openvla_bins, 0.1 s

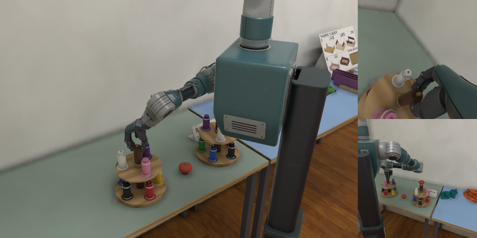R -152 107 1205, 1 87 49, -85 -25 46, 21, tips 12 27 124, 24 64 125, 6 62 125, -11 43 56, -22 42 51. Base. Camera 885, -1 -87 -50

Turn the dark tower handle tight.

128 128 128 128 133 132 15 128 128 128 128 128 128 128 128 128 128 128 128 128 128 128 128 128 128
